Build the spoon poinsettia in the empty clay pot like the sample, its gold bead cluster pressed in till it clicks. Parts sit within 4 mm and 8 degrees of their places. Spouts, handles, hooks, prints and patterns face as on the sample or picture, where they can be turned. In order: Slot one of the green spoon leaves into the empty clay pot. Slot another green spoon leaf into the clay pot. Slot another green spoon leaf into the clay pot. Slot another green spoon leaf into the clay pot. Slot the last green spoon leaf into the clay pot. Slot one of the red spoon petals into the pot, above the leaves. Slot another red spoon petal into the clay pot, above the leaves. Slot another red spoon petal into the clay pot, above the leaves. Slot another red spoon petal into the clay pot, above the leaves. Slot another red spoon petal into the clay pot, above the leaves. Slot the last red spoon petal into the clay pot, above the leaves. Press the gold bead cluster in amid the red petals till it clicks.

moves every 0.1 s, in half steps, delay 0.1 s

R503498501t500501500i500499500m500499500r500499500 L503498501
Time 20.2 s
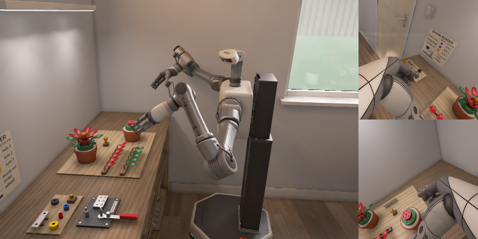C521 R469608672458561433431527568104t509490633i525612635m507613635r489613631e523600767 L460617539439563548553487584104t509510633i525388635m506387635r489387631e542638483

Rt503517501i501498500m500483500r500486501
Rt505529501i501483503m500475500r500475503
Rt505530500i501478503m501482502r500475501
Ri500479502m500478498r500476499
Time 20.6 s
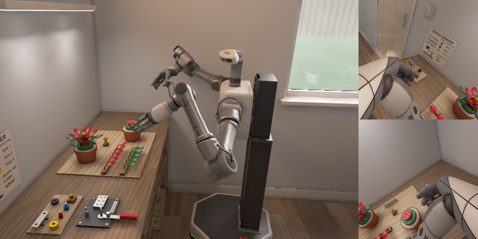C521 R469607672458561433431527568069t512512635i526601637m507593636r489594634e522600767 L460617539440563548553487584104t509510633i525388635m506387635r489387631e542638483

Ri499487499m500479496r500480498
Ri499491499m499479495
Ri499492498m499482495r500494499
Rm499483495
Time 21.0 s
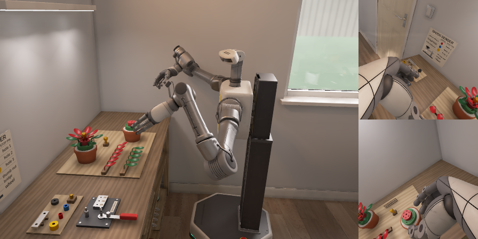C521 R469607672458561433431527568034t514525634i525582637m506568632r489571632e522600767 L460617539440563548553487584104t509510633i525388635m506387635r489387631e542638483

Rm500483494
Rm500489496
hold
hold
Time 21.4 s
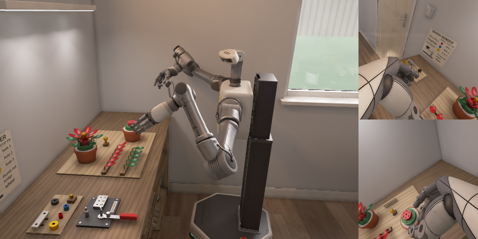C521 R469607672458561433431527568022t514525634i525578636m506549626r489570631e522600767 L460617539440563548553487584104t509510633i525388635m506387635r489387631e542638483

hold
hold
R503498503
R506498504
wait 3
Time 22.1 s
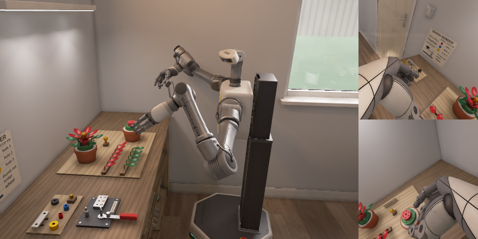C521 R470607672458561433431527568022t514525634i525578636m506548625r489570631e523600767 L460617539440563548553487584104t509510633i525388635m506387635r489387631e542638483

hold
R503492501 L503492503
R503482501e500486500 L503482503e498482501
R503472503e501474502 L503470501e500472500
R503464503e501466502 L503462501e500464500
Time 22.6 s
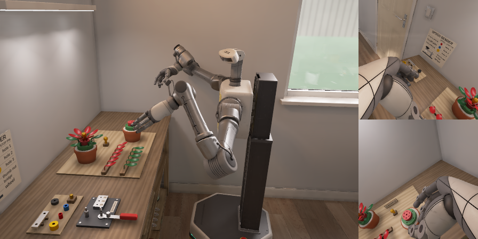C521 R470605672458561433431527568022t514525634i525578636m506548625r489570631e523598767 L460614540440563548553487584104t509510633i525388635m506387635r489387631e541637483

R503456501e500462500 L503456501e498458501
R503448501e499456498 L503448501e496450500
R503452501e499458498 L503452501e497452499
R503458503e500464500 L503456503e497458499
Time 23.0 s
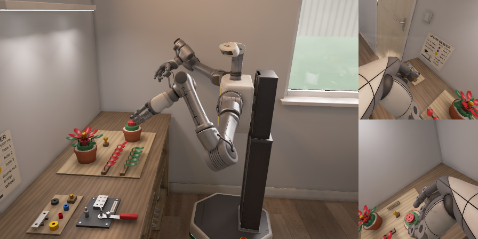C521 R470595672458561433431527568022t514525634i525578636m506548625r489570631e523589767 L460605539440563548553487584104t509510633i525388635m506387635r489387631e541628483

R503462503e498466501 L503460503e500462500
R503458501e498462501 L503456501e500458500
R503458501e500460500 L503458501e500460500
R503458501e500462500 L503458501e500458500
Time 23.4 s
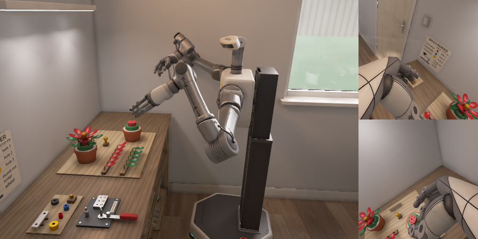C521 R470587672458561433431527568022t514525634i525578636m506548625r489570631e523581767 L460596540440563548553487584104t509510633i525388635m506387635r489387631e541619483

R503458503e500462500 L503458501e500460500
R503456503e500460500 L503456501e500458500
R503456501e500460500 L503454503e498456501
R503458501e500462500 L503456503e498458501
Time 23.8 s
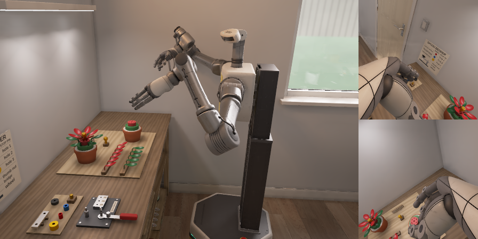C521 R470578672458561433431527568022t514525634i525578636m506548625r489570631e523572767 L460587539440563548553487584104t509510633i525388635m506387635r489387631e541610483

R503458501e500462500 L503456501e500458500
R503460503e500462500 L503460501e500460500
R503458503e500462500 L503458503e500460500
R503456503e500460500 L503456503e500456500
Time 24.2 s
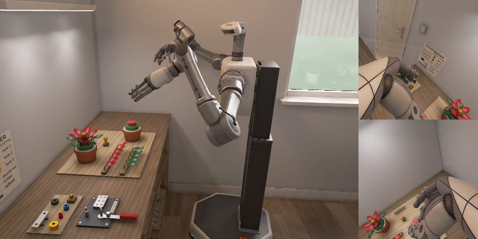C521 R470569672458561433431527568022t514525634i525578636m506548625r489570631e523563767 L460578539440563548553487584104t509510633i525388635m506387635r489387631e541601483

R503454501e500458500 L503454503e500454500
R503456501e500460500 L503454501e498456501
R503458501e500462500 L503456501e498460501
R503458503e500462500 L503458501e500458500
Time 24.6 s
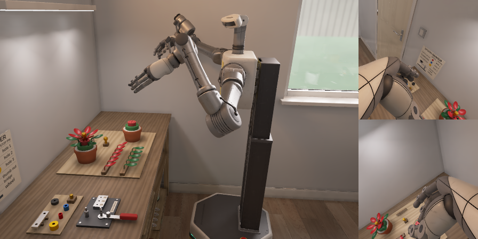C521 R470561672458561433431527568022t514525634i525578636m506548625r489570631e523554767 L460570540440563548553487584104t509510633i525388635m506387635r489387631e541592483

R503460503e500462500 L503460503e500460500
R505464502e501464502 L505462502e501464502
R504472500e501470502 L505472502e503472501
R503484501e500484500 L503482503e503482501
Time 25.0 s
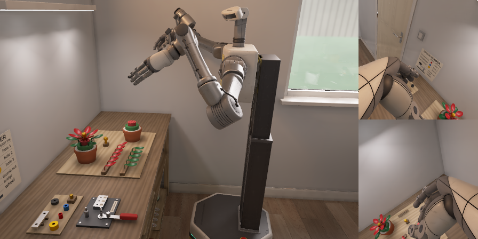C521 R470552672458561433431527568022t514525634i525578636m506548625r489570631e523545767 L460562539440563548553487584104t509510633i525388635m506387635r489387631e541584483

hold
hold
R503498503
hold
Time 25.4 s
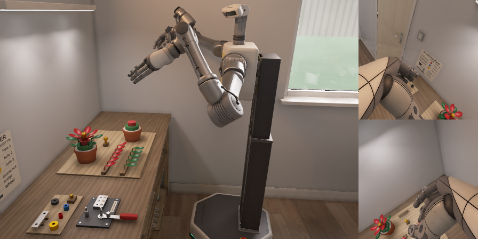C521 R470551672458561433431527568022t514525634i525578636m506548625r489570631e523543767 L460560540440563548553487584104t509510633i525388635m506387635r489387631e542582483

hold
B500501501
B502505507
B504513518
L500500496 B506521529
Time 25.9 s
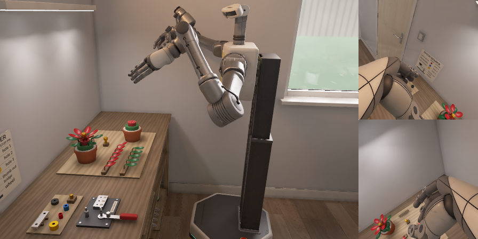C521 R470551671458561432431527567022t514525634i525578636m506548625r489570631e521543766 L461560539439563548553487584104t509510633i525388635m506387635r489387631e542581482

B508529540
B510537550
B511543559
B512548565
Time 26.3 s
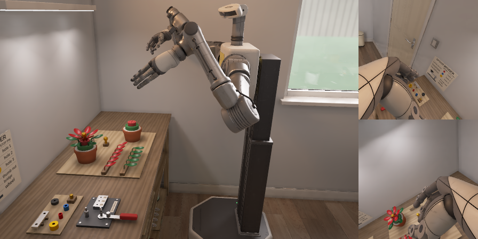C521 R460551646466561428424527559022t514525634i525578636m506548625r489570631e501543745 L466560513434563540543487590104t509510633i525388635m506387635r489387631e554582466

B513553572
B513556576
B513558579
B514558580
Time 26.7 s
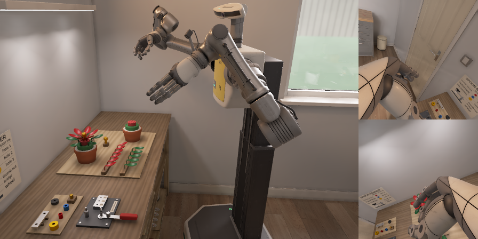C521 R451551596482561423413527541022t514525634i525578636m506548625r489570631e471543703 L485560468427563526523487596104t509510633i525388635m506387635r489387631e581581441

B514558580
B514557577
B513554573
B512549568
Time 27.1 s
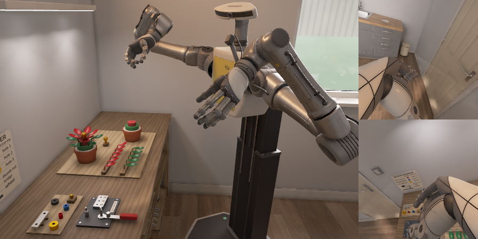C521 R453551546498561421406527523022t514525634i525578636m506548625r489570631e448543648 L513560428423563511503487599104t509510633i525388635m506387635r489387631e617582419

B511544561
B510538552
B508531542
B506523532
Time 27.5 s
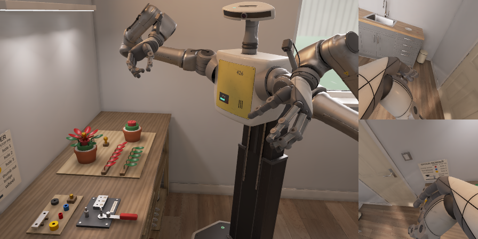C521 R466551497515561422404527502022t514525634i525578636m506548625r489570631e440543604 L550560394423563494482487597104t509510633i525388635m506387635r489387631e647581409

B504515521
B502507510
hold
hold
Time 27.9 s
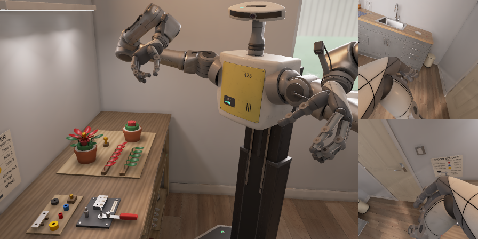C521 R473551482520561424404527496022t514525634i525578636m506548625r489570631e439543587 L563560385423563489475487596104t509510633i525388635m506387635r489387631e659581406

hold
hold
hold
hold
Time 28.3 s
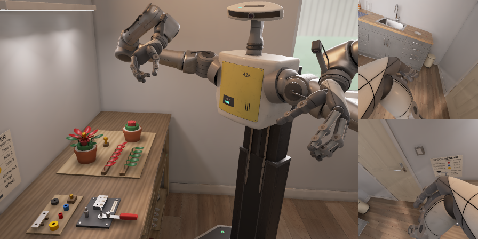C521 R472551483520561423404527496022t514525634i525578636m506548625r489570631e439543586 L562560386423563489475487596104t509510633i525388635m506387635r489387631e659581407

hold
hold
hold
hold
